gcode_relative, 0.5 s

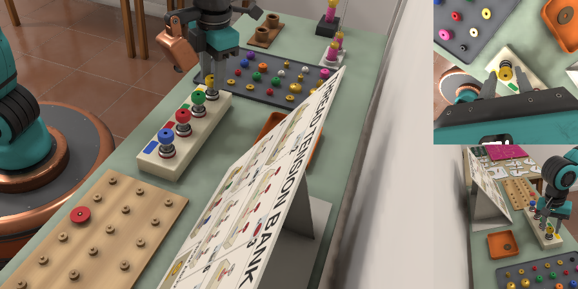R 596 271 81, 0 0 -100, 97 -22 0, 39. Camera 1079 -226 536, -50 54 -68, 72 70 2

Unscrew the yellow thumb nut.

G91 G1 X0.0 Y0.0 Z-0.4 A0.0 B0.0 C0.0 S21.8
